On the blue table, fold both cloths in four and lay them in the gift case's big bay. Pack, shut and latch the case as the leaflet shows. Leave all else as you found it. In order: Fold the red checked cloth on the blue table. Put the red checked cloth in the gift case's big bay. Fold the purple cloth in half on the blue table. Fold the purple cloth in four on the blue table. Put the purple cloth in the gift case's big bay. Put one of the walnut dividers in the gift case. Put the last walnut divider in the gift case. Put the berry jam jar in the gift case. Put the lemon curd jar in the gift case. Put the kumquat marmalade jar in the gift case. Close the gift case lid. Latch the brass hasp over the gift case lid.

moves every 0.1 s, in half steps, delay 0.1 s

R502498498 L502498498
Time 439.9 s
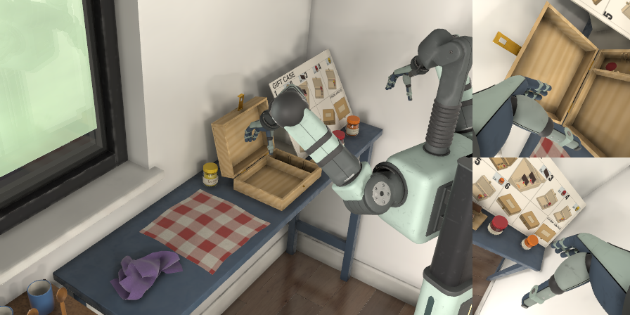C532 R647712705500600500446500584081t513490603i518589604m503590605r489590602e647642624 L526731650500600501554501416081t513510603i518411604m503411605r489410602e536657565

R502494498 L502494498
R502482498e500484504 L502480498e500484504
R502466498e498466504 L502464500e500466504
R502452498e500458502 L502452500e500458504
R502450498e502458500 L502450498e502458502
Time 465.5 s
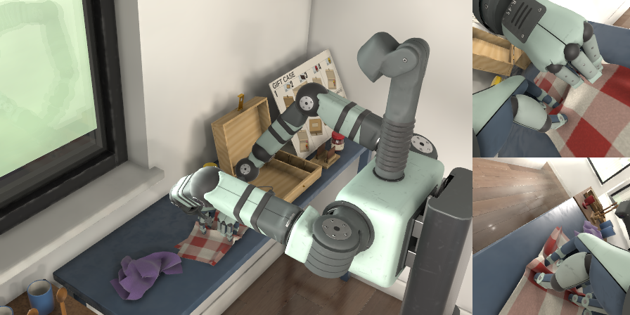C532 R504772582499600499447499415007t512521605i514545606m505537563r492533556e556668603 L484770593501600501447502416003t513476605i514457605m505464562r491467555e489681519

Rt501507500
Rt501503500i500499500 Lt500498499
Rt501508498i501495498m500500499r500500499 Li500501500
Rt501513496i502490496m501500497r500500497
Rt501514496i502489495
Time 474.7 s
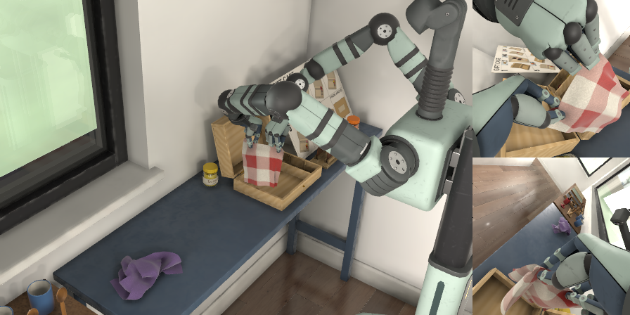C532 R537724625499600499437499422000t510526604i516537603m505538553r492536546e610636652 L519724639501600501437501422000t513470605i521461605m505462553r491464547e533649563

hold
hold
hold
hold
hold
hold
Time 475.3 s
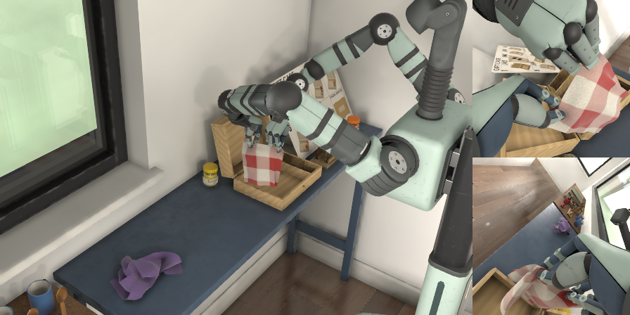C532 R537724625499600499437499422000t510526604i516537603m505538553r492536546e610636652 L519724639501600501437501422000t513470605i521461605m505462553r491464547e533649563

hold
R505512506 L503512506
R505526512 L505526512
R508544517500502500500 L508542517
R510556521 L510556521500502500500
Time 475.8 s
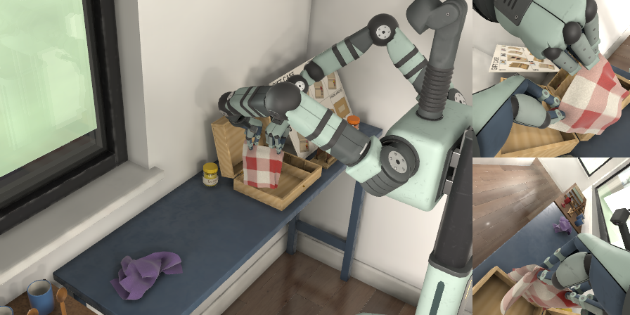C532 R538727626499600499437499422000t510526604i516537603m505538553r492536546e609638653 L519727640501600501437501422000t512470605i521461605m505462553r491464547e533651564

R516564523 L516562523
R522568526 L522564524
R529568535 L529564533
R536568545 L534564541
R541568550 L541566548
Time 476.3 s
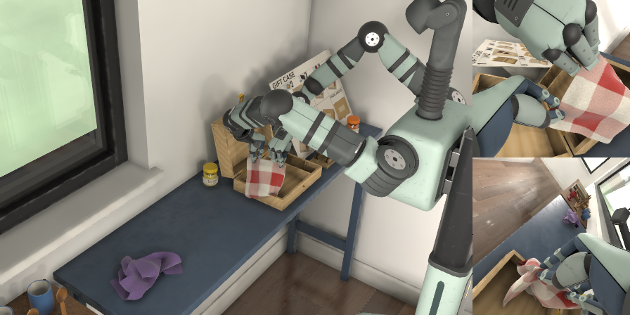C532 R542744633500600499436499423000t510526604i516537603m505538553r492536546e605645658 L523744647501600501437501423000t512470605i521461605m505462553r491464547e531660573

R543568552 L543566552
R541562552 L543560550
R539554549 L540552546
R536542543 L536540541
R531532535 L531530535
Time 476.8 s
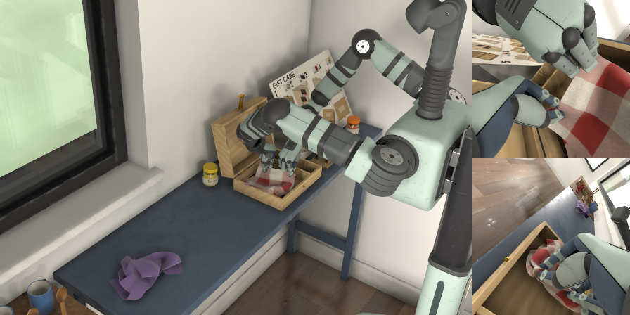C532 R554763648499600499436499423000t510526604i516537603m505538553r492536546e604656670 L535763662502600500437501423000t512470605i520461605m505462553r491464547e534675590

R524522526 L522520526
R516514517 L515512515
L507506505
R502500500
R502498498 L502498498
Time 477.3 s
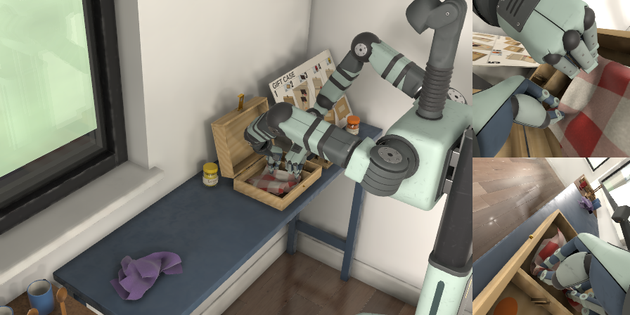C532 R558767654499600499436499423000t510526604i516537603m505538553r492536546e605658673 L539767668501600501437501423000t512470605i520461605m505462553r491464547e537679593

hold
hold
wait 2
R500498496
hold
R502498498
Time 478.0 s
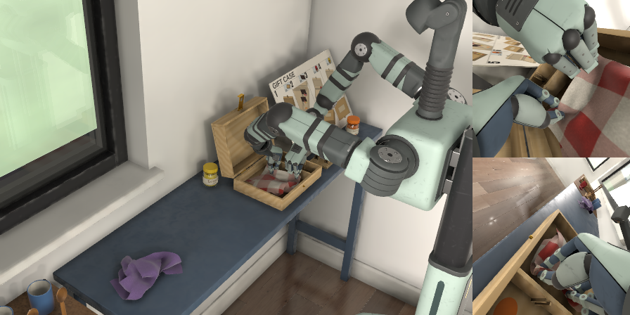C532 R558767653499600499436499423000t510526604i516537603m505538553r492536546e605658673 L539767668501600501437501423000t511470605i520461605m505462553r491464547e537679593

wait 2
Rt503511497i500494497m500500501r500500501 Lt502489497i496508496m500500501
Rt503506499i499504501m500499504r500499504 Lt502496498i495501499m500501504r500501503
Rt502499500i496515502m500499507r500498507 Lt502504500i494489501m500502507r500501504
Rt502496500i495515501m500501506r500499506 Lt502507500i495485501m500500505r500503506
Rt502494500i496517500m500500505r500499505 Lt502508500i496484500m500500505r500502506
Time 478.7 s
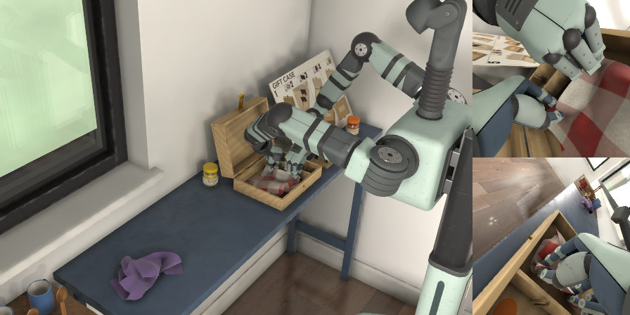C532 R558767653499600499436499423000t512528604i515545605m505537558r492534551e605658673 L539767668501600501437501423000t512471604i515455605m505464558r491465550e537679593

Rt501496500i498509500m500499503 Lt501505500i498491500m500500504r500501504
Rm500499502 Lt500502500i499497500
Rm500500501r500500501
hold
Lt500499500
R502488500 L500488498
R502470498i500499500 L500470498
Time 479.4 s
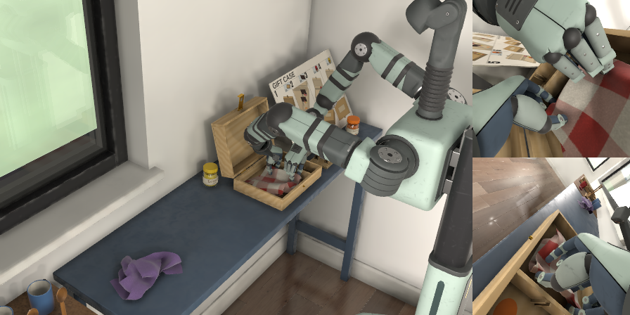C532 R558767653499600499436499423011t513522604i512556605m505537562r492534555e605658673 L539767668501600501437501423011t512478605i512444606m505464562r491467555e537679593

R502454498 L502454498
R502446498 L504446498
R504446498 L502446498
R502454498 L500454498
R502470498 L500470498
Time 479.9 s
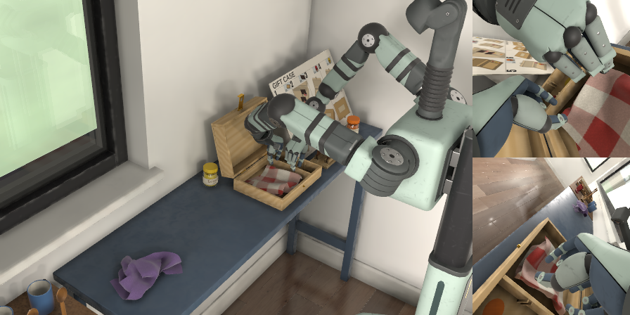C532 R558755653499600499436499423011t513522604i512555605m505537562r492534556e609649670 L539755668501600501437502423010t513477605i512444606m505464562r491467555e537670591

R500486500 L502486498
hold
hold
hold
B500502500
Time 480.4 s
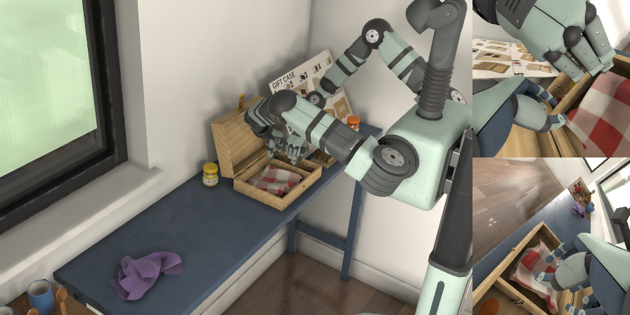C532 R558751653499600499436499423011t513522604i512555605m505537562r492534556e611646669 L539751668501600501437501423010t513477605i512444606m505464562r491467555e537668590

B499508500
B498516500
B497524500
B496531500
B495539501
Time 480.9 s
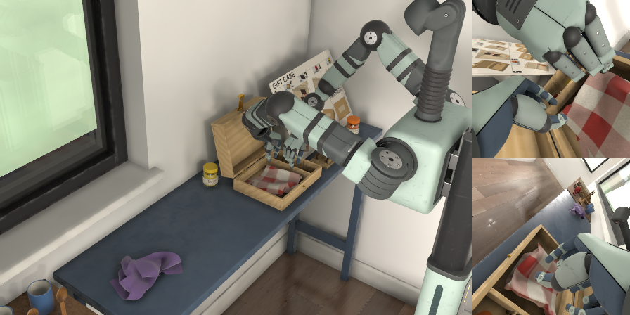C532 R554751647499600499436498423011t513522604i512555605m505537562r492534556e606646661 L535751661501600501437501423010t513477605i512444606m505464562r491467555e532668581

B494545501
B493551500
B493556500
B492560500
B492563501
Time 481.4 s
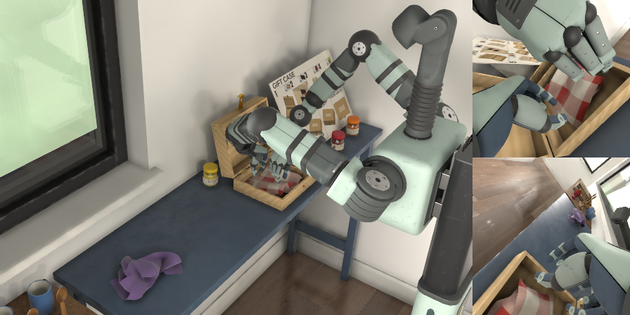C532 R540751622499600499436499423011t513522604i512555605m505537562r492534556e591646635 L521751637501600501437501423010t513477605i512444606m505464562r491467555e517668556

B492565501
B491566500
B491566500
B492566500
B492565500
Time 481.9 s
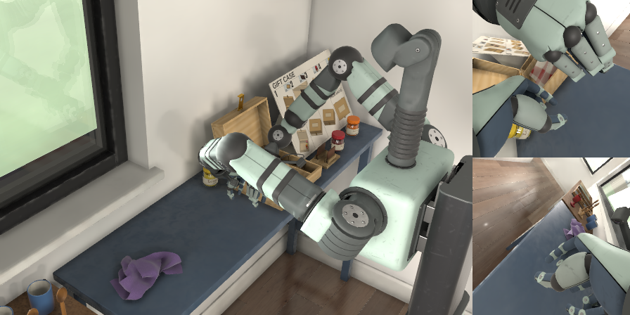C532 R521751590499600499437499423011t513522604i512555605m505537562r492534556e572646603 L502751604501600501437501422010t513477605i512444606m505464562r491467555e499668524

B492562501
B492558501
B493552500
B494547500
B495541500
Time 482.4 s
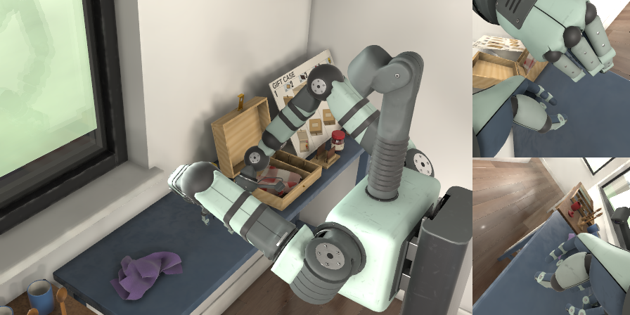C532 R504751561500600499437499423011t513522604i512555605m505537562r492534556e556646576 L485751576502600501437502422010t513477605i512444606m505464562r491467555e483668496

B496534500
B497526500
B497518500
B498511500
hold
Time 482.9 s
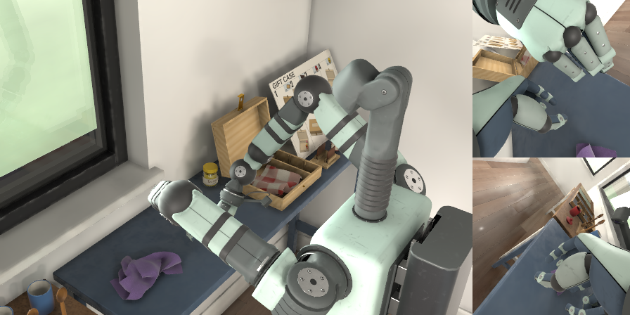C532 R497751549500600499437499423011t513522604i512555605m505537562r492534556e550647565 L478751563502600501437502422010t513477605i512444606m505464562r491467555e477668486

hold
hold
hold
R502498496
hold
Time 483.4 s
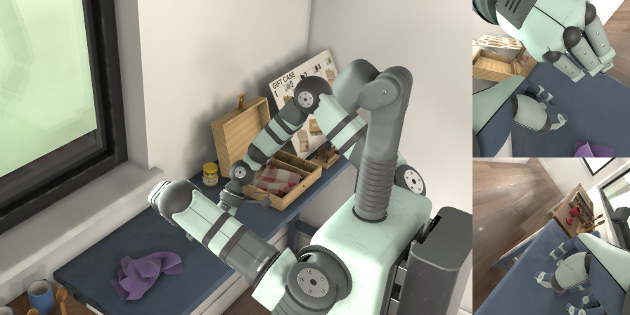C532 R497751548499600499437499423011t513522604i512555605m505537562r492534556e550646564 L478752563501600501437501422010t513477605i512444606m505464562r491467555e476668485

hold
hold
R498494502500504498500 L495494490498496500500
R492486505502510496500 L484488479496488500500
R487476507503518494500 L471478465492480503500
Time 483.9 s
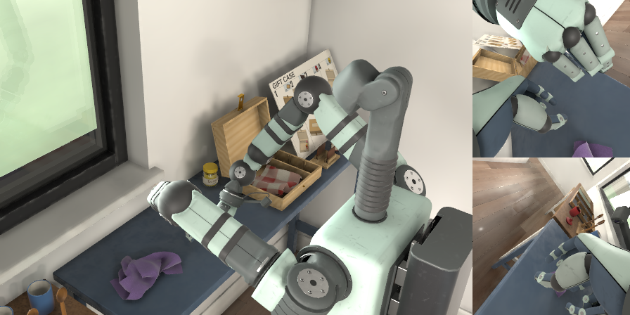C532 R496751549501600499435499424011t513522604i512555605m505537562r492534556e550645564 L477751561501600500439501421010t513477605i512444606m505464562r491467555e476666483

R481470510505524489500 L461470451488474503500
R477466512505528488500 L455466446486470501500
R475464514505530488500 L453466444486470501500
R473464515505532488500 L453464444486468503500
R475466514505530486500 L453464446484468503500
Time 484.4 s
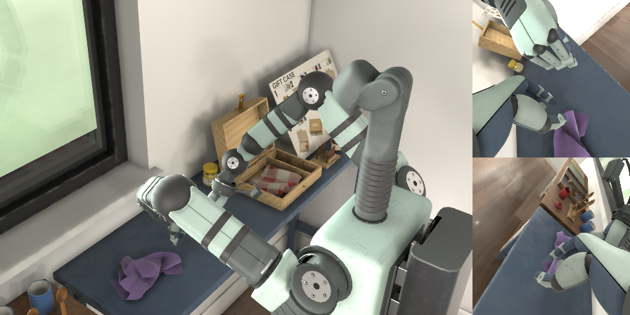C532 R491743552510599502420509440011t513522604i512555605m505537562r492534556e551641559 L466744549501599490459491409010t513477605i512444606m505464562r491467555e475657475

R477464516507530487500 L451464446484468503500
R477464516505530488500 L453466446486468501500
R475464516505530488500 L453464444486468501500
R475464516505530488500 L453464444484468503500
R477464516505530488500 L451466444484468503500
